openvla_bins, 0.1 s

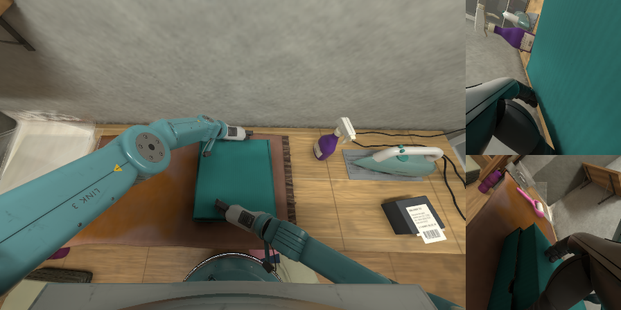R 3 190 600, -15 15 98, -89 -45 -6, 96, tips 16 -11 122, 20 107 123, 4 107 125. L 12 -77 780, 0 0 100, -100 4 0, 96, tips 15 14 122, 21 -101 126, 4 -107 125. Base. Head 0 65. Camera 726, 0 -42 -91

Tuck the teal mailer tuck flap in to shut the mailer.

128 128 128 128 128 128 232 128 128 128 128 128 128 128 128 128 128 128 128 128 128 128 255 129 127 128 128 129 128 128 128 128 128 128 128 128 128
